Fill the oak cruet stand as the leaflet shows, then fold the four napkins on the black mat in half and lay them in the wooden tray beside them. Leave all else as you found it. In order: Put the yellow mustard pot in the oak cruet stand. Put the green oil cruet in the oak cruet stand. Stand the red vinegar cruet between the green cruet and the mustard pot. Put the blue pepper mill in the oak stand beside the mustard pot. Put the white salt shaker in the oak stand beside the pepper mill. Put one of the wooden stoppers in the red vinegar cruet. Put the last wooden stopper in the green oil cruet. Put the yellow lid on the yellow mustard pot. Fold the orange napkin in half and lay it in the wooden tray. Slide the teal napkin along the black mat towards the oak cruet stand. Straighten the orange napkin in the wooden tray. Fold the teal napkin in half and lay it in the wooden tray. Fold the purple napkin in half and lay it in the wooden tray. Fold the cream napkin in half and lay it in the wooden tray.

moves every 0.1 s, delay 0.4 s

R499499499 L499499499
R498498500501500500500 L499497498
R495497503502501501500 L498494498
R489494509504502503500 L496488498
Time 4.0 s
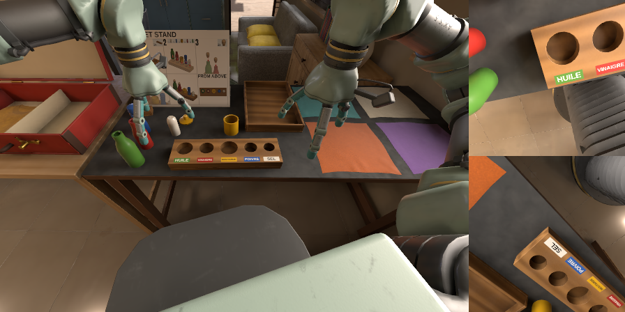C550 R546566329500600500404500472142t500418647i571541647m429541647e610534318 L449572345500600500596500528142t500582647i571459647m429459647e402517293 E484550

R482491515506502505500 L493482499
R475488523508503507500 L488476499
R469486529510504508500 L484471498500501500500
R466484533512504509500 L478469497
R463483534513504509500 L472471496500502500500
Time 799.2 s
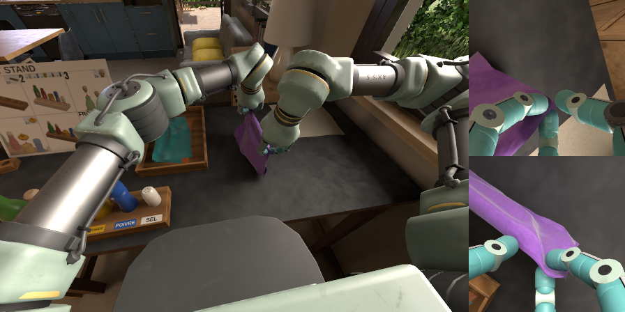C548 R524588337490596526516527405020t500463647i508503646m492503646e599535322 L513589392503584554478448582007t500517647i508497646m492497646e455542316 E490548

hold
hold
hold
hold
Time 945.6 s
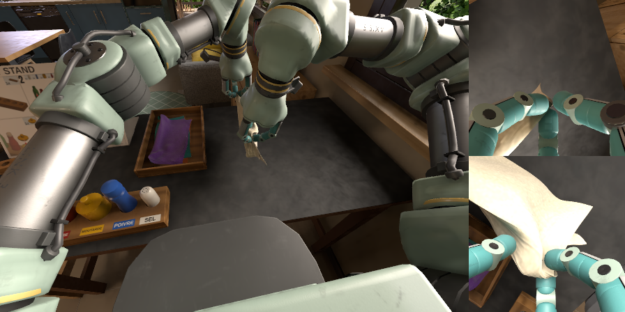C548 R507572329487597522515524404021t500461647i508502645m492503646e580524325 L497571384503593536481466592005t500515647i508497646m492497646e445530313 E490548

R480499495 L479499495
R468499494 L467499494
R492499499 L492499499
R524499503 L524498502
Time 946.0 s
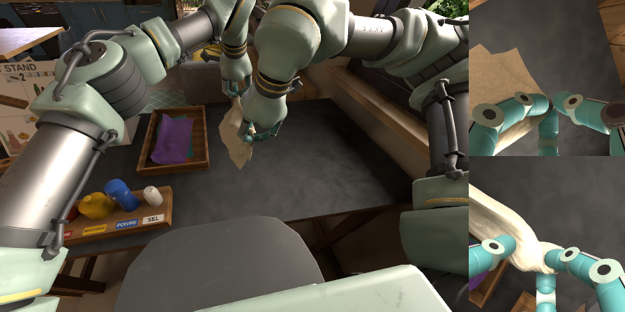C548 R513570332487597522515524404021t500461647i508502645m492503646e588524325 L503570386503593535480466592005t500515647i508497646m492497646e454528314 E490548

R527498502 L528498501
R509498499 L509498497
R491499497 L490499497
R485499497
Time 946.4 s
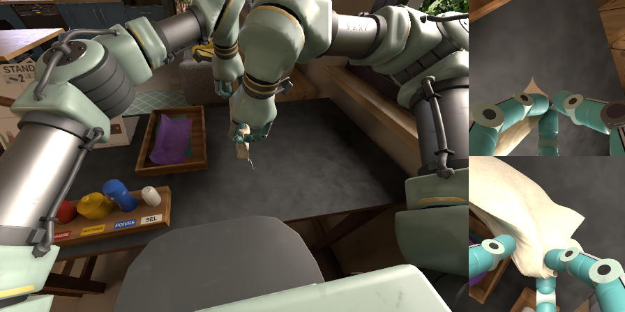C548 R505570331488597522516524404021t500461647i508502645m492503646e583523327 L494570386504593536480466592005t500515647i508497646m492497646e448528314 E490548

hold
hold
hold
hold
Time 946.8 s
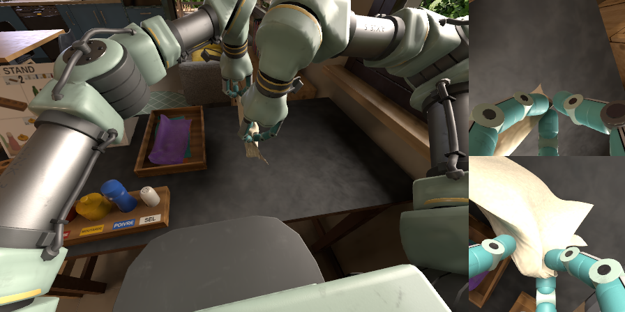C548 R508572330487597522515524404021t500461647i508502645m492503646e583525324 L499571384503593536481466592005t500515647i508497646m492497646e448529313 E490548

hold
hold
hold
L498499498
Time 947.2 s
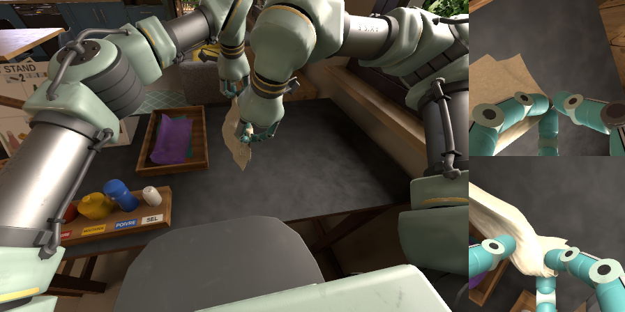C548 R509570331488597522515524404021t500461647i508502645m492503646e585523326 L499570386503593536480466592005t500515647i508497646m492497646e450528314 E490548

R499498500 L498499499
hold
hold
R498499499
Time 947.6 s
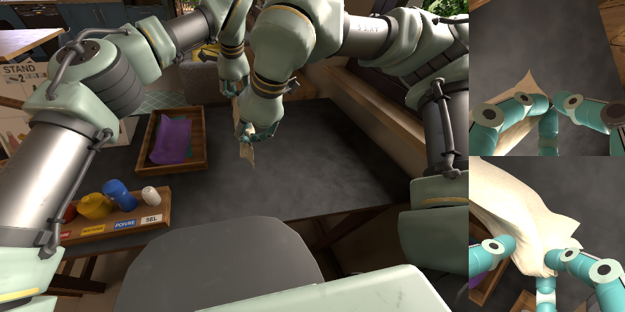C548 R508570332488597522515524404021t500461647i508502645m492503646e584523327 L498570386503593536480466592005t500515647i508497646m492497646e449528314 E490548

hold
hold
hold
hold
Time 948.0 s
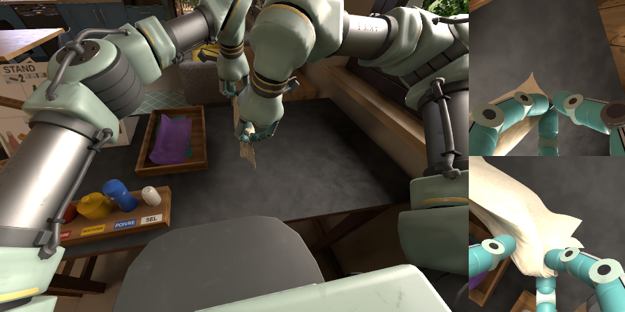C548 R508570332488597522515524404021t500461647i508502645m492503646e583523327 L498570386503593536480466592005t500515647i508497646m492497646e449528314 E490548

hold
hold
hold
hold
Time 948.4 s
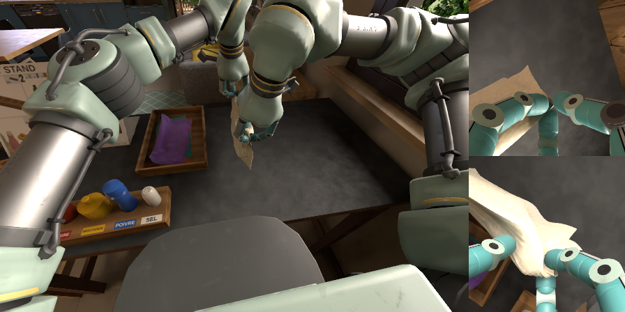C548 R508570332488597522515524404021t500461647i508502645m492503646e583523327 L498570386503593536480466592005t500515647i508497646m492497646e449528314 E490548

hold
hold
hold
hold
